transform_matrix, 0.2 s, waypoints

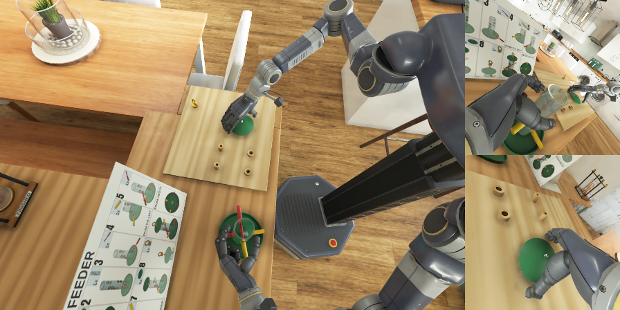R 448 -299 31, 0 0 -100, 87 49 0, 96, tips 15 -21 118, 21 114 119, 4 115 120, -13 116 116, -28 113 96. L 509 150 152, -37 -86 -35, -92 40 0, 72, tips 15 -3 125, 23 -90 126, 6 -91 125, -10 -40 66, -21 -39 60. Base. Camera 560 207 829, -7 -42 -91, -99 10 3
right matrix: -0.494 0.870 -0.004 0.448 0.870 0.494 0.003 -0.299 0.004 -0.002 -1.000 0.031; gripper: 0.096; thumb: 0.015 -0.021 0.118; index: 0.021 0.114 0.119; middle: 0.004 0.115 0.120; ring: -0.013 0.116 0.116; little: -0.028 0.113 0.096
left matrix: -0.134 -0.917 -0.375 0.509 -0.318 0.398 -0.860 0.150 0.938 0.004 -0.345 0.152; gripper: 0.072; thumb: 0.015 -0.003 0.125; index: 0.023 -0.090 0.126; middle: 0.006 -0.091 0.125; ring: -0.010 -0.040 0.066; little: -0.021 -0.039 0.060
base: 0.000 0.000 0.000

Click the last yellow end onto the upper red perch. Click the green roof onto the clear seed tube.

right matrix: -0.488 0.873 -0.003 0.448 0.873 0.488 0.005 -0.299 0.006 0.000 -1.000 0.030; index: 0.022 0.115 0.119; middle: 0.004 0.116 0.121
left matrix: -0.131 -0.919 -0.370 0.505 -0.325 0.393 -0.860 0.138 0.936 0.008 -0.351 0.147; thumb: 0.015 -0.004 0.124; middle: 0.006 -0.090 0.125; ring: -0.010 -0.041 0.066
base: 0.000 -0.001 0.000
